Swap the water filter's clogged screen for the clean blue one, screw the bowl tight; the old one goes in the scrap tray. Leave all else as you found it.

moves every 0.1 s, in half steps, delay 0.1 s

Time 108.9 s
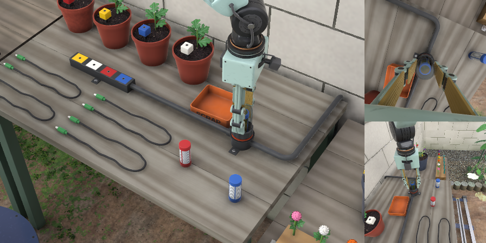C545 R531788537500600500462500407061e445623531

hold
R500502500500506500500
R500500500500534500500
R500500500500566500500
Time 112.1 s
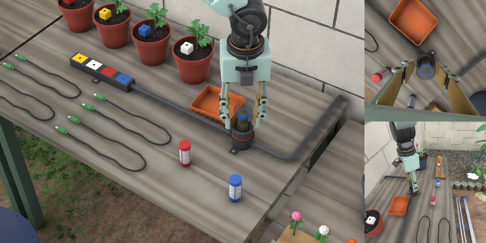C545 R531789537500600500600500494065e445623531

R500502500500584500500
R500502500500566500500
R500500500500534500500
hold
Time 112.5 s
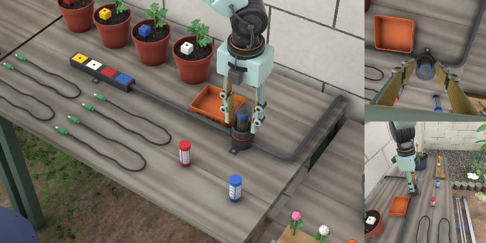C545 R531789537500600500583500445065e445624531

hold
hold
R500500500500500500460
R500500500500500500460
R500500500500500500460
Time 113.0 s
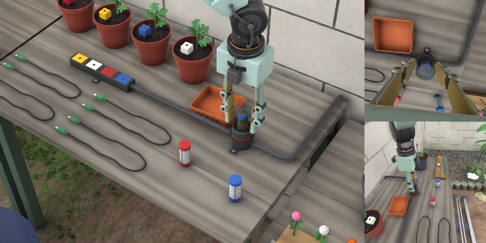C545 R531789537500600500583500444065e445624531

R500500500500500500460
R498500501500500500490
R498500501500500500490
R498500501500480500490
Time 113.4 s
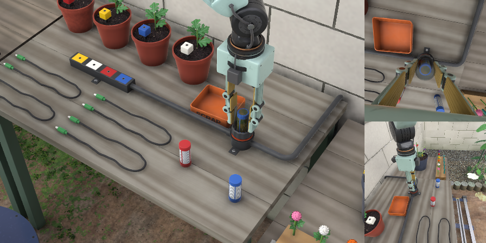C545 R531789537500600500583500444050e445624531

R498500501500448500500
R498500501500424500500
R498500501500414500500
R498500501500414500500
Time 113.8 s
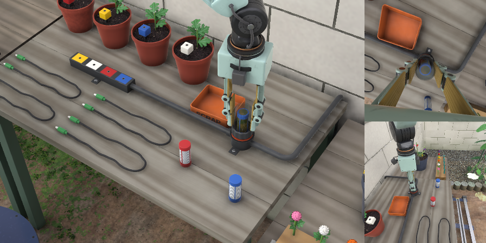C545 R531789537500600500596500472050e445624531

R498500501500414500500
R498498501500414500500
R498498501500414500500
R498498501500414500500
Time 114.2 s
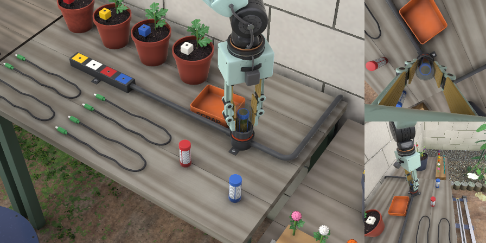C545 R531789537500600500594500534050e445623531

R498496501500414500500
R496496502500414500500
R496496500500414500500
R496494500500414500500
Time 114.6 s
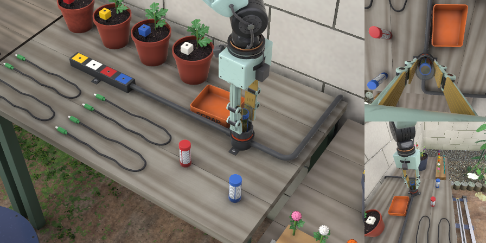C545 R532789537500600500557500582050e445623531

R496494500500414500500
R496494500498414501500
R496494500498414501500
R496492500499414503500
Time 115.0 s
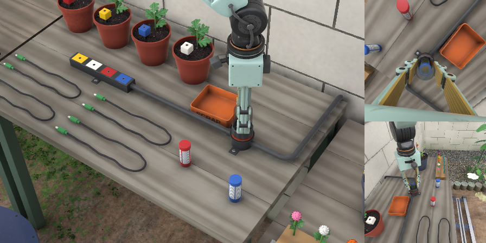C545 R532789537501600500498500600050e445623531

R497492499498412501500
R497492499498414501500
R497492499498414501500
R497492499498414501500
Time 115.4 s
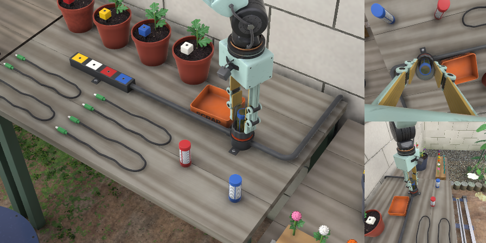C545 R532789537500600501440500580050e445623531

R497492499498414501500
R497492499498414501500
R497492499498414501500
R497492499500412500500
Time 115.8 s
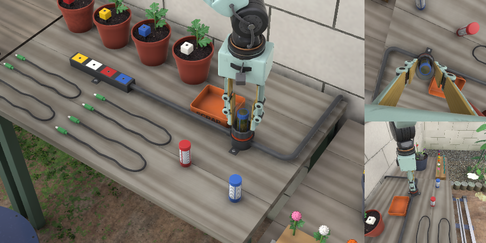C545 R531789537500600501404500530050e445623531

R497492499500412500500
R497492499499414498500
R497492499499414498500
R497492499499414498500
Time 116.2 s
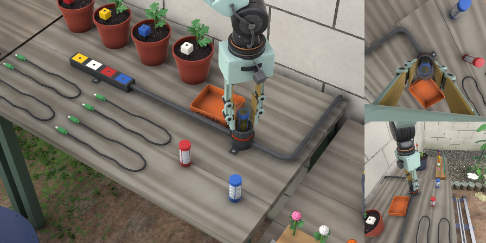C545 R531789537500600500405500468050e445623531

R499492498499414498500
R499492498500414500500
R499492498500420500500
R499492498500448500500
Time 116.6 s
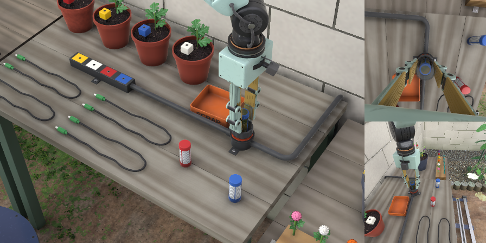C545 R531788537500600500442500418050e445623531

hold
hold
hold
R499492498500500500515
hold
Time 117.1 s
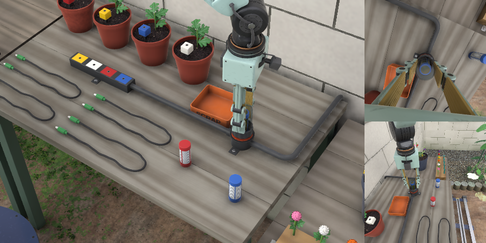C545 R531788537500600500462500407050e445623531

hold
hold
hold
hold
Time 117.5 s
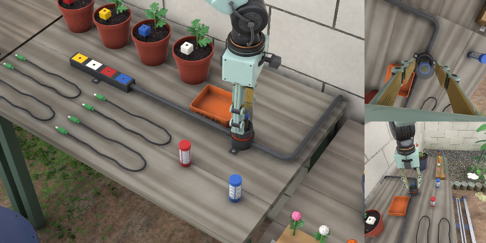C545 R531787537500600500462500407066e445623531

R500500500500518500500
R500500500500552500500
R500500500500576500500
R500502500500584500500
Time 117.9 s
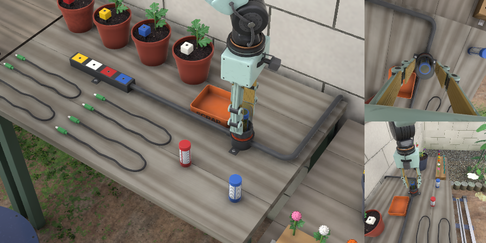C545 R531787537500600500447500415066e445623531

R500502500500586500500
R500502500500586500500
R500500500500584500500
R500500500500584500500
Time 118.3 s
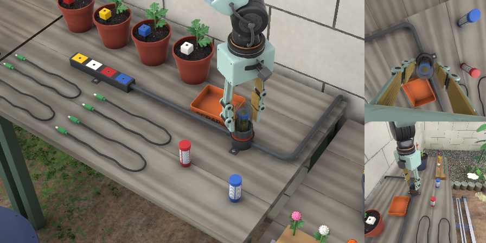C545 R531788537500600500408500462066e445623531

R500500500500584500500
R500500500500586500500
R500500500500586500500
R500500500500584500500
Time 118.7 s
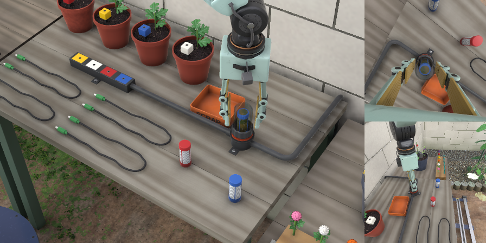C545 R531788537500600500403500523066e445623531

R500500500500584500500
R500502500500584500500
R500502500500584500500
R498500501500586500500
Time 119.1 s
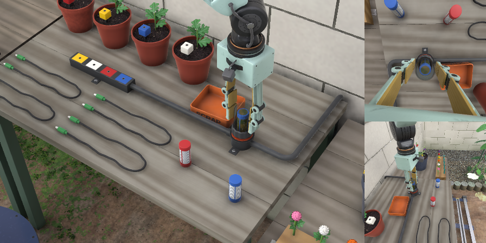C545 R531788537500600500434500576066e445623531

R500500500500584500500
R500500500500584500500
R500502500500584500500
R500500500500584500500
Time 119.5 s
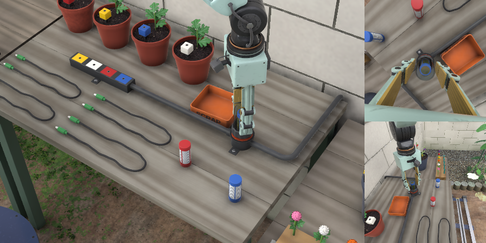C545 R531788537500600500491500600066e445623531

R500500500500586500500
R500500500501584502500
R500500500500584500500
R500502500500586500500
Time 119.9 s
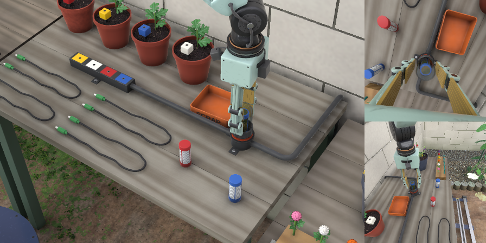C545 R531788537500600500551500586066e445623531

R499502503500586500500
R500502500500584500500
R500500500500584500500
R500500500500584500500
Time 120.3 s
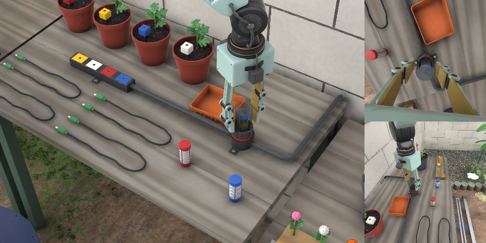C545 R531789537500600500592500540066e445623531

R500500500500584500500
R500500500500584500500
R500500500500584500500
R500500500500580500500
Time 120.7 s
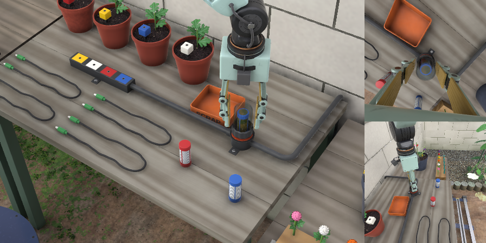C545 R531788537500600500598500479066e445623531

R500500500500550500500
R500500500500518500500
hold
hold
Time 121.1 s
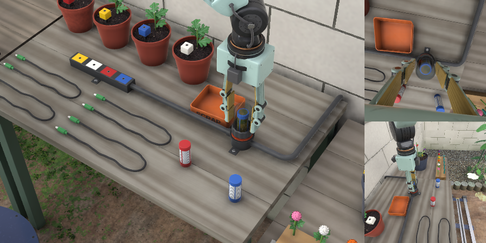C545 R531788537500600500583500444066e445623531

R500500500500500500460
R500500500500500500460
R500500500500500500460
R500500500500500500460
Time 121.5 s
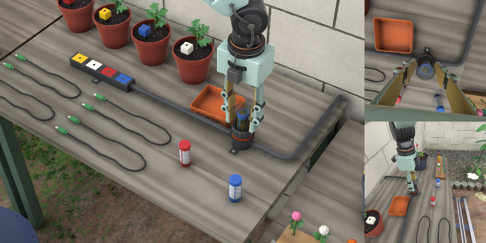C545 R531789537500600500583500444053e445623531

R498500501500500500460
R498500501500500500490
R498500501500494500490
R498500501500464500490
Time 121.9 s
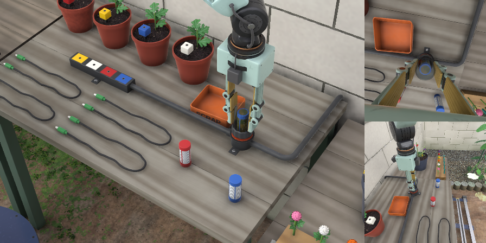C545 R531789537500600500583500444050e445623531

R498500501500432500500
R498500501500418500500
R498500501500414500500
R498500501500414500500
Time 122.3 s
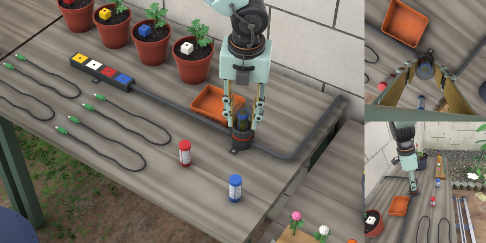C545 R531789537500600500599500487050e445623531

R498498501500414500500
R498498501500414500500
R496498502500412500500
R496496502500412500500
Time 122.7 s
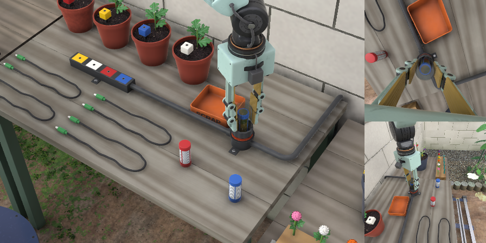C545 R532788537500600500588500548050e445623531

R496496502500414500500
R496496502500414500500
R496494500500414500500
R496494500500414500500
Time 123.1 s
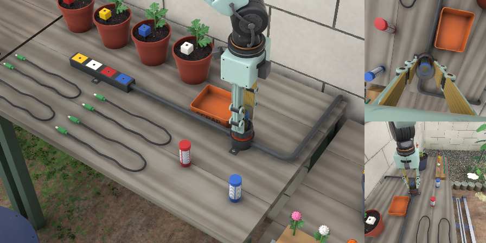C545 R532788537500600500543500590050e445623531

R496494500500414500500
R496492500501414502500
R496492500501414502500
R496492500501414502500
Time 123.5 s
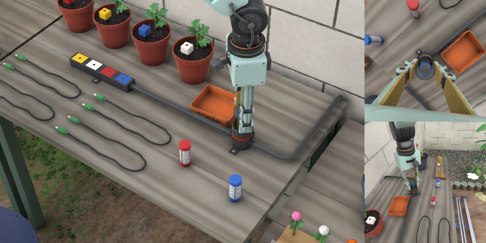C545 R532788537501600500482500598050e445623531

R496492500501414502500
R496492500498414501500
R495492498498414501500
R497492497498414501500
